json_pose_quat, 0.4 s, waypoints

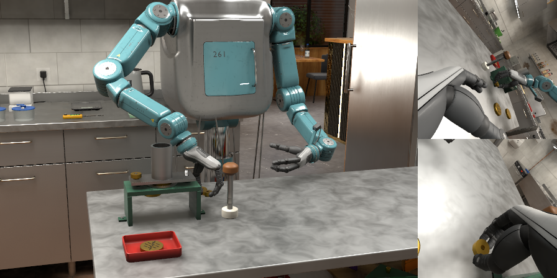R 444 -218 43, 3 0 -100, 67 74 2, 21, tips 14 25 124, 21 63 126, 4 59 125. L 326 70 97, -37 -92 13, -87 39 31, 96, tips 15 12 123, 21 -106 124, 4 -106 125. Base. Camera 1804 -780 556, -90 37 -23, 38 92 1
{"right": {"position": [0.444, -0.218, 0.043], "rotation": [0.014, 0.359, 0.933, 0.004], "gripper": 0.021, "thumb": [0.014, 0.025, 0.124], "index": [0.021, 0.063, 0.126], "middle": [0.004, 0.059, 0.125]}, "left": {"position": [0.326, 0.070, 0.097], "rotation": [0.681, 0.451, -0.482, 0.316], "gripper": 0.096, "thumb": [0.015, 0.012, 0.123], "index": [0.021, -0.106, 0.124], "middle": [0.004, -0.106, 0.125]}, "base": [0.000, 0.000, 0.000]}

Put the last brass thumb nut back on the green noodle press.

{"right": {"position": [0.455, -0.244, 0.133], "rotation": [0.082, 0.373, 0.924, 0.028], "gripper": 0.006, "thumb": [0.016, 0.041, 0.121], "index": [0.020, 0.051, 0.123], "middle": [0.004, 0.056, 0.124]}, "left": {"position": [0.326, 0.069, 0.098]}}
